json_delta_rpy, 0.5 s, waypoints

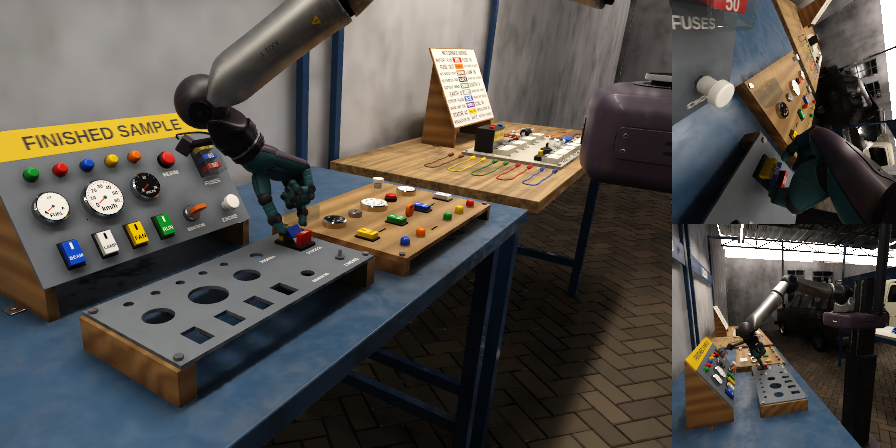R 574 56 51, -42 0 -91, 0 -100 0, 22, tips 15 21 125, 15 73 125, 6 43 74, -10 40 66, -21 39 59. Base. Camera 58 682 335, 53 -78 -33, -82 -57 4

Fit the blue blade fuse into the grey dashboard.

{"arm": {"position": {"x": -0.1, "y": 0.6, "z": -7.4}, "rotation": {"roll": 0.0, "pitch": 0.1, "yaw": 0.1}, "thumb": {"thumb_x": 1.5, "thumb_y": -0.2, "thumb_z": 0.1}, "index": {"index_x": 0.0, "index_y": -0.8, "index_z": 0.0}, "middle": {"middle_x": 0.0, "middle_y": 0.1, "middle_z": 0.2}, "little": {"little_x": 0.3, "little_y": 0.0, "little_z": 0.1}}, "base": {"forward": -0.6, "left": 0.4, "turn_left": 0.0}}
